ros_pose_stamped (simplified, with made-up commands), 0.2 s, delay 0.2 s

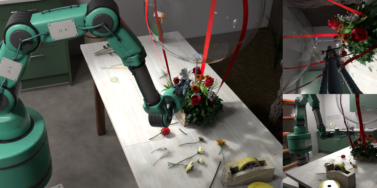R 841 -118 276, 85 52 4, 35 -52 -78, 8. Camera -157 -1316 1279, 43 70 -57, 85 -52 1
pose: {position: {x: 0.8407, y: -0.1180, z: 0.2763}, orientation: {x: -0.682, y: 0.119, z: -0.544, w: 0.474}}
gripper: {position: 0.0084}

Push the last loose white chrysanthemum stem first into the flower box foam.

pose: {position: {x: 0.8410, y: -0.1195, z: 0.2623}, orientation: {x: -0.684, y: 0.124, z: -0.540, w: 0.475}}
gripper: {position: 0.0077}
